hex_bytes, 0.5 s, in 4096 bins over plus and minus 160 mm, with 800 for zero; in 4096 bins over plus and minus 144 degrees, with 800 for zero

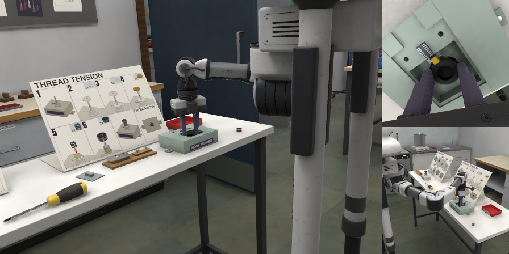R -26 363 1201, 0 100 1, 94 0 35, 32. Camera 1259, -2 28 96, 100 7 0

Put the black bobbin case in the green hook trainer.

7FC80780C800800800CA7
